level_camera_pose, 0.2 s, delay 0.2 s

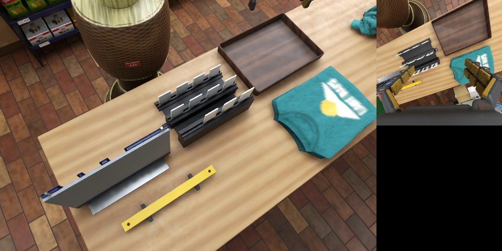R 257 445 532, 0 100 0, 98 0 21, 132. Camera 1627, 5 92 39, 100 -6 0
R564611383500600500598500521132

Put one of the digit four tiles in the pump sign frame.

R563613382500600500597500525092
